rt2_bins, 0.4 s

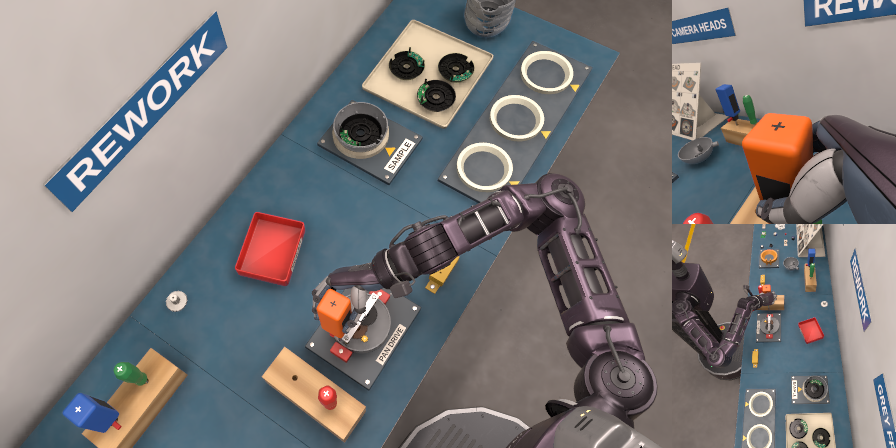R 458 12 252, -16 72 -67, 98 21 0, 36, tips 13 14 105, 17 63 105, 3 63 106, -11 63 102, -23 61 92. Base. Camera 254 181 1177, 30 -30 -91, -76 -65 -4

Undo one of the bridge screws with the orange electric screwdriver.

0 133 64 127 127 126 176 186 128 128 128 128 128 128 128 128 128 128 128 128 128 128 128 128 128 128
